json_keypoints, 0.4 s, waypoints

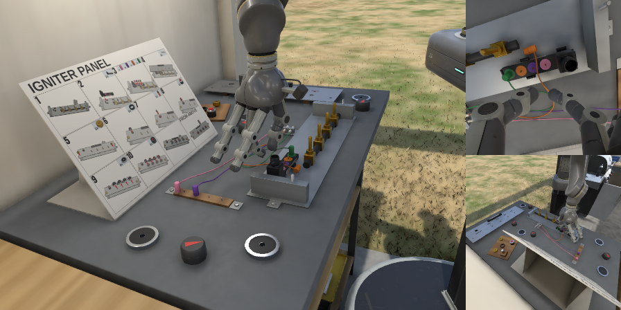R 526 43 61, -1 0 -100, 68 73 -1, 14, tips 0 -20 176, 30 125 156, 0 18 178, -30 123 159. Base. Camera 538 795 428, 8 -89 -46, -100 -5 -8
{"arm": {"points": [526.9, 42.8, 180.9, 514.4, 30.2, 61.0, 537.6, 55.3, 60.8], "thumb": [0.0, -19.8, 175.8], "index": [30.3, 125.4, 156.4], "middle": [0.0, 17.7, 177.9], "ring": [-30.3, 122.7, 158.9]}, "base": [0.0, 0.0, 0.000]}

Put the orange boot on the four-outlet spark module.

{"arm": {"points": [528.0, 42.9, 170.9, 515.5, 30.0, 50.9, 540.5, 55.7, 50.9], "thumb": [0.0, -20.7, 176.1], "index": [30.3, 125.2, 156.4], "middle": [0.0, 18.8, 177.9], "ring": [-30.3, 124.7, 156.0]}, "base": [0.3, 0.0, 0.000]}
